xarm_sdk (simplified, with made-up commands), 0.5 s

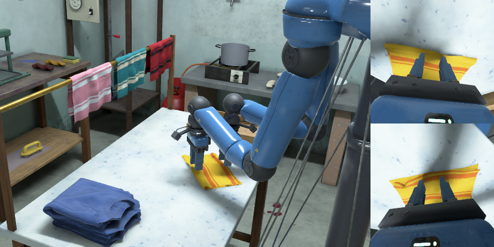R 336 -87 39, 4 2 -100, -65 76 -1, 38. L 422 -11 38, -1 -2 -100, 66 -75 1, 39. Base. Camera -15 1239 759, 33 -86 -39, -92 -38 5
right.set_servo_cartesian([336.5, -87.2, 38.8, -179.5, 2.8, -139.2])
right.set_gripper_position(347)
left.set_servo_cartesian([422.4, -11.0, 37.7, 179.4, 1.3, 41.0])
left.set_gripper_position(349)
base.move(0.0, 0.0, 0.0)

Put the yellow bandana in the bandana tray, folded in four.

right.set_servo_cartesian([335.3, -83.0, 36.2, -179.9, 2.1, -141.4])
left.set_servo_cartesian([424.0, -13.5, 35.9, 179.9, 0.8, 38.8])
base.move(0.0, 0.1, 0.0)
